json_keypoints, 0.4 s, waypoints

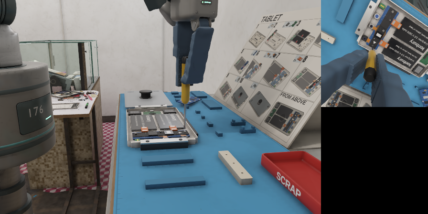R 615 -171 126, 0 0 -100, -56 83 0, 12. Base. Camera 675 -641 203, -21 94 -26, 98 22 0
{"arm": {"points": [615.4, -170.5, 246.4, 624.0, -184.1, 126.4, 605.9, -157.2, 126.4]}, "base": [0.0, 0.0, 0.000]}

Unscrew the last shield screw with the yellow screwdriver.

{"arm": {"points": [618.9, -173.7, 246.4, 615.3, -184.5, 126.4, 624.2, -162.8, 126.5]}, "base": [0.4, 0.5, 0.000]}
